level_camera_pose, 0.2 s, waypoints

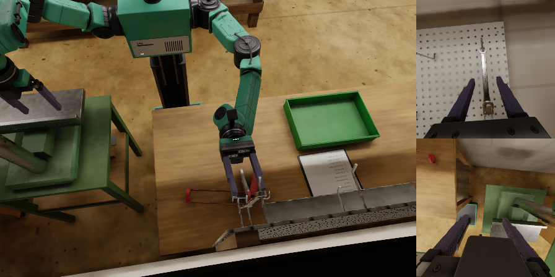R -469 601 378, 0 100 0, -99 0 -14, 80. L 93 523 129, 13 -32 -94, -99 -1 -14, 50. Camera 1018, 1 90 43, 100 -1 0
R383650344500600500401500486080 L523631282513468406401499486050

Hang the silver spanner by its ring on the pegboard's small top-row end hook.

R383650345500600500401500486080 L522633292513468406401500486050
